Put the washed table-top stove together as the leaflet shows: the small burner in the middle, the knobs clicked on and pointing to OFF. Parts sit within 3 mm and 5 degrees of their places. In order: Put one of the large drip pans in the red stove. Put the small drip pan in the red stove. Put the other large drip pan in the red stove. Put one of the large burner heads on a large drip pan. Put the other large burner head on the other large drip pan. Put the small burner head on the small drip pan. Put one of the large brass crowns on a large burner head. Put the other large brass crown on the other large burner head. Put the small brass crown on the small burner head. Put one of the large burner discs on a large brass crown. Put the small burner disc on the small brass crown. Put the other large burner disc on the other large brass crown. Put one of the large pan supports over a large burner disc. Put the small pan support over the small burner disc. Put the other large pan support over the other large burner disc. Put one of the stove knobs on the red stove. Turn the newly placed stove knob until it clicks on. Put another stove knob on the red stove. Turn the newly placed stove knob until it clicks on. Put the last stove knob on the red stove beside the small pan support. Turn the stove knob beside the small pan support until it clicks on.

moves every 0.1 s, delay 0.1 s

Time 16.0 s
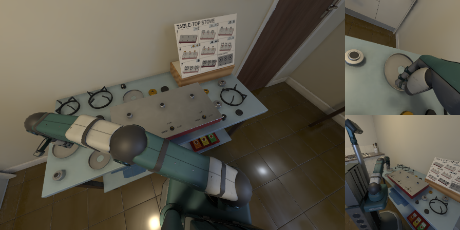C557 R371645300525596493407526527000t513549621i522549624m503550623e471574275

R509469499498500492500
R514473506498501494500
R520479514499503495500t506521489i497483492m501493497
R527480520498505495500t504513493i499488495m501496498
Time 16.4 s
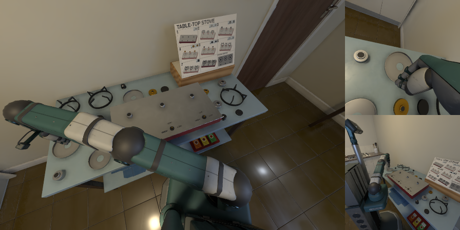C557 R376634301536593489411537527000t513549621i522549624m503550623e469579276

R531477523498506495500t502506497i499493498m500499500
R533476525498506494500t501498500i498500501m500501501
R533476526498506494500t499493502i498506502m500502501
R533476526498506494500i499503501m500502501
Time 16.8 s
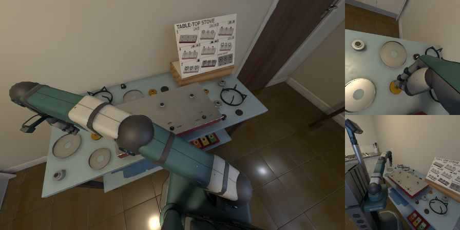C557 R389624310541590484417544533000t513548621i523548625m503552625e475570280

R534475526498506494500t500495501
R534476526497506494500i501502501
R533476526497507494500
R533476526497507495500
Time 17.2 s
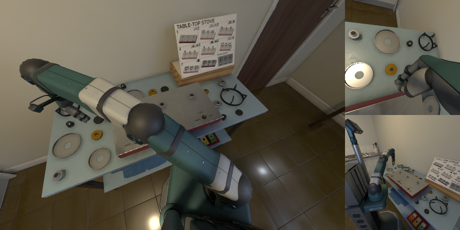C557 R403614321546586477424552539000t512544621i523551626m503553625e481563285

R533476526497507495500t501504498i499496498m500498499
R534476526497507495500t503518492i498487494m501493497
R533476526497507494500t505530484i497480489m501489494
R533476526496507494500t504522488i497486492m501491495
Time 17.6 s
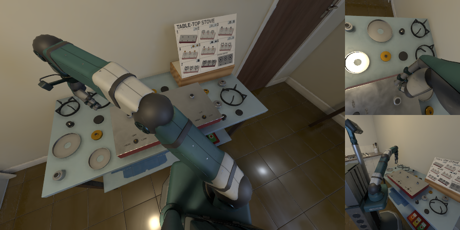C557 R417604331549581468432558544000t513548620i524545623m503552625e486561290

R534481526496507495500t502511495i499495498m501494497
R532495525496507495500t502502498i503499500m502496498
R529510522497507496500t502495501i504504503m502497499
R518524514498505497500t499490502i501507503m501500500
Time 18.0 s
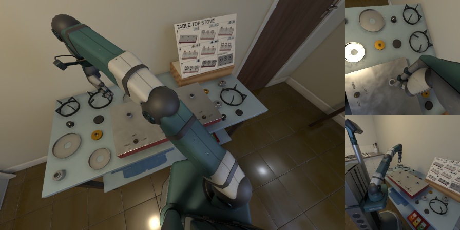C557 R430599341551576459441565548000t513551619i523545623m503553625e490562296

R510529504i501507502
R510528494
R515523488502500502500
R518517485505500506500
